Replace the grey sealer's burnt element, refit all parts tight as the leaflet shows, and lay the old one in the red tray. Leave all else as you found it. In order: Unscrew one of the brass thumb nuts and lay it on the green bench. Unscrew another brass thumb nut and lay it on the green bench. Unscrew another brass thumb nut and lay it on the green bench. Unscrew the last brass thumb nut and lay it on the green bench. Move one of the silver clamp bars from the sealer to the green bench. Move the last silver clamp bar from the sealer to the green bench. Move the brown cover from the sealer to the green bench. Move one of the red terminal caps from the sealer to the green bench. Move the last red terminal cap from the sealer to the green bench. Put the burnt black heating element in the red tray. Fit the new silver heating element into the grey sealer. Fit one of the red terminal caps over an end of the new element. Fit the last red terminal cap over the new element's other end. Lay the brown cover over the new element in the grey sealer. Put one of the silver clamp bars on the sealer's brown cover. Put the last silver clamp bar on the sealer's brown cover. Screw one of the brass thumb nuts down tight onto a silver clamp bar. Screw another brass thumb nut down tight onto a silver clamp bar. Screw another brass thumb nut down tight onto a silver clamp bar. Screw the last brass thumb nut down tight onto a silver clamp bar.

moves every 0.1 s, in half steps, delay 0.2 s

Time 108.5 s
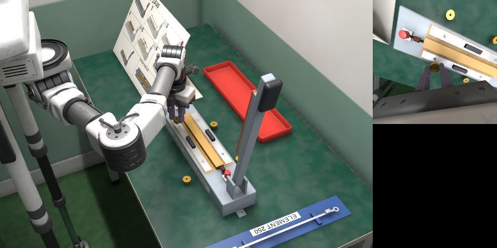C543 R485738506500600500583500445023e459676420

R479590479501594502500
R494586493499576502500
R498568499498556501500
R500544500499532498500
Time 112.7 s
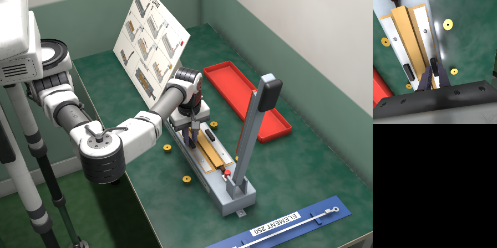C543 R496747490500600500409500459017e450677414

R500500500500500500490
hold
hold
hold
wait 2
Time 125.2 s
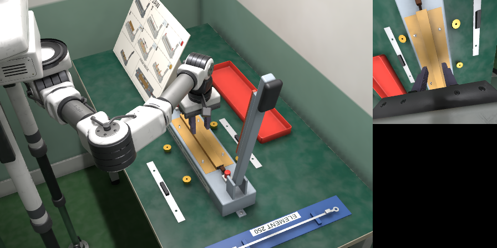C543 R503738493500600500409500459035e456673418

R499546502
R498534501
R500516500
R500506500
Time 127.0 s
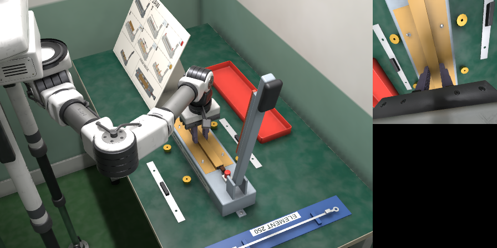C543 R503748494500600500409500459024e457678418

R500488500489500526500
R502488501487500529500
R501488502487500527500
R502488501487500527500
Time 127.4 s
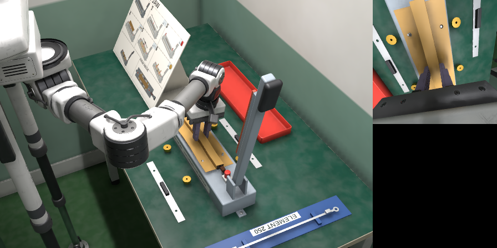C543 R504746494485599493410483459024e462676423

R502488501487500527500
R505490503487500529500e538484547
R503490503487500527500e538472554
R504490501487500527500e534466555
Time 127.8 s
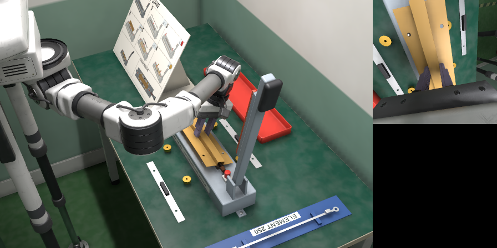C543 R504743494466593485415463462024e471675431

R504490501487500527500e532470555
R504492501490500524500e526478547
R505492503492498517500e519482538
R502486501e510474526
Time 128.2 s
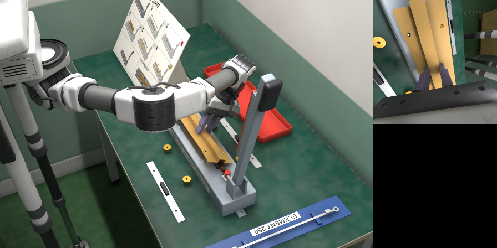C543 R505741494449583477425444466024e478669442

R502478499499500502500e499472513
R499482498
R500492500
hold
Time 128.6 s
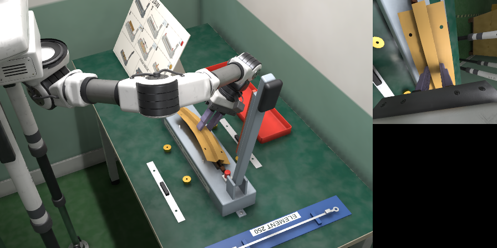C543 R506738494444579475428439467024e480664447

hold
R500494500502500493500
R500488500506500486500
R500478500512500476500
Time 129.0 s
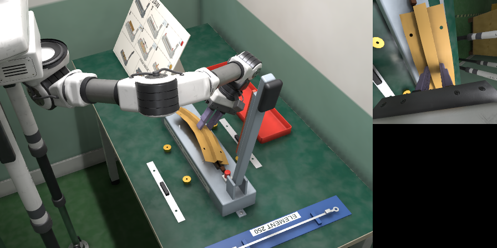C543 R506737495444579475428439467024e480664447

R499474498514500469500
R499470498515500467500e449476446
R500470500517500466500e450498439
R501470502517500466500e450514435
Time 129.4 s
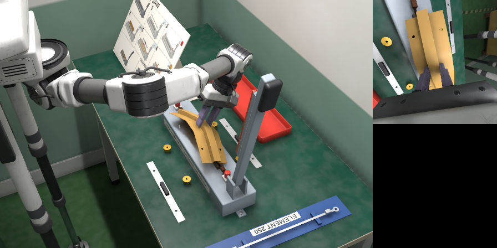C543 R505733494460590481418456463024e474658441

R497468503517500464500e450518439
R488470510517502464500e448508448
R474472520515502467500e446496455
R451478541512500476500
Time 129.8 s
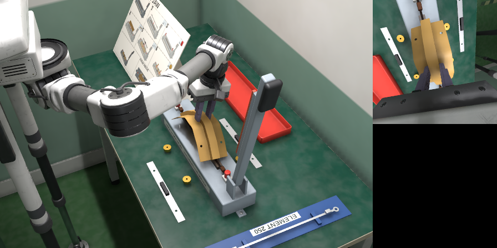C543 R505727495484598493410482459024e463659429

R430486559506500486500
R416494570503500495500e514510506
R412498573502500499500e532520516
R411500575
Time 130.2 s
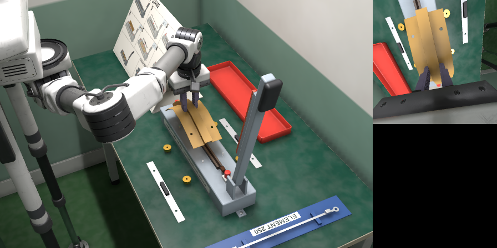C543 R494723504500600499409500459024e456657423

R411500575
R409500574e550496550
R411500573e561510560
R411500575e562500572
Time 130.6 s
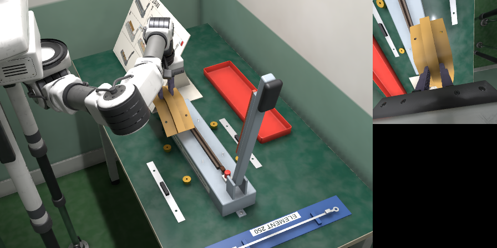C543 R476723519500600500409500459024e463657429

R411500575e564500588
R409498574e566506600
R411502573e558496610
R418520569e554506618
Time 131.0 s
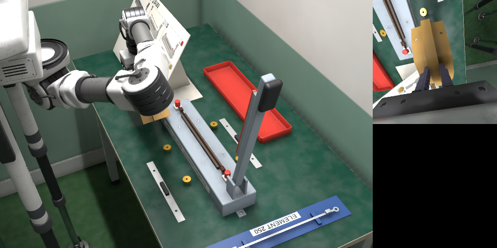C543 R458723534500600500409500459024e475657444

R426544561e552526616
R451576539e540542590
R476598519
R493604506
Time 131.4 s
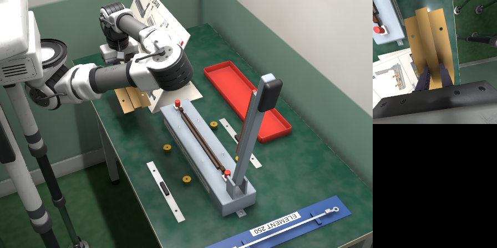C543 R442729547500600500409500459024e487659468

R500594500
R500576500
R499560498
R499552498
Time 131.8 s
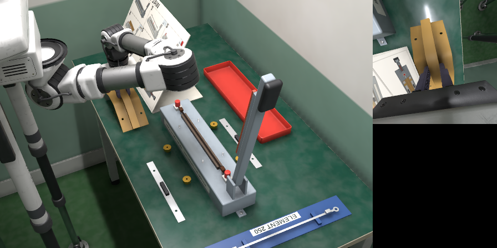C543 R441748548500600500409500459024e491668477

R501550498
R500542500
R500532500
R500516500
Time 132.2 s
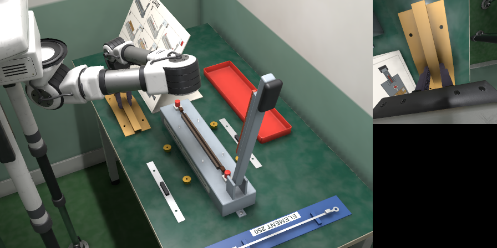C543 R440759548500600500409500459024e493674479

R500506500
hold
hold
R500500500
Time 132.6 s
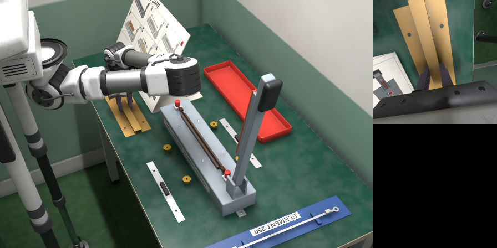C543 R440762548500600500409500459024e493677481

R500502500
hold
hold
R502500499500498500511
hold
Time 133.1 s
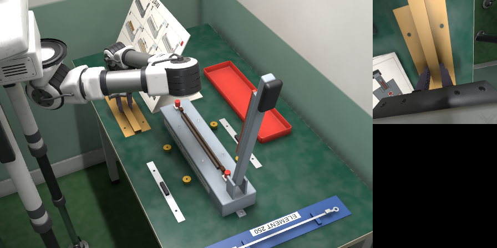C543 R440763548500600500409500459024e493677481

R500498500500500500500
hold
hold
hold
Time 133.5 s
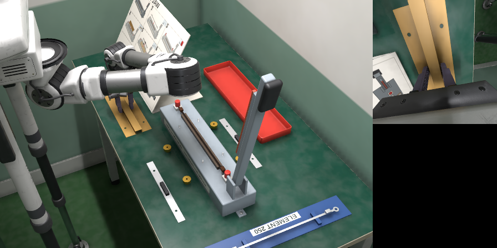C543 R440762548500600500409500458035e493677481

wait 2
R500490500
R500474500
R500448500
R501426502498500501493
R499406502
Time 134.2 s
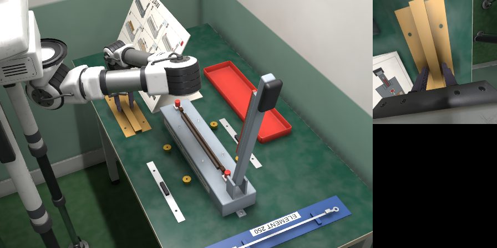C543 R440760548500600500409500459035e493675480

R498400507498500499500
R499424517498500499500
R504458522496500499500
R528484490
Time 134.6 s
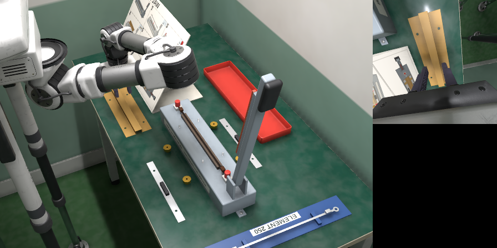C543 R440743549500600499409500459034e491665477

R557496444498500499500e483510403
R572500415
R572500411498500499500
R573500413
